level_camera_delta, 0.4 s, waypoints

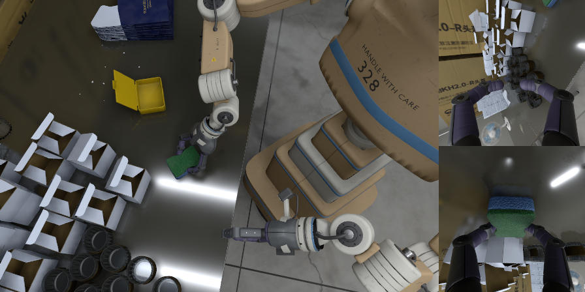R -83 902 309, -48 82 -31, 53 -1 -85, 46, tips 0 -34 146, 0 29 147. L 31 668 70, -86 50 3, 50 86 2, 25, tips 0 21 130, 0 -21 131. Camera 932, 2 93 37, 100 -2 0

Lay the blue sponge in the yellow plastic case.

R499495500500500500486t500502500i500498499 L500500500500500500499t500501500i500499500
